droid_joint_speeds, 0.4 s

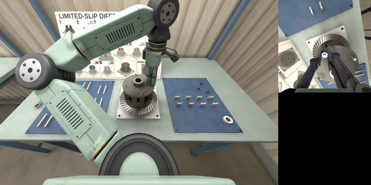R joints -55 109 58 118 57 107 39, 567 -61 162, 0 0 -100, -92 38 0, 16. Torso joints 590. Base. Head 0 50. Camera 233 0 459, 64 0 -77, 0 -100 0

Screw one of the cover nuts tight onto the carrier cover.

[-0.02, -0.02, -0.02, 0.03, 0.00, 0.01, 2.10, 0.93, 0.001, 0.000, 0.000, 0.000, 0.00, 0.00]
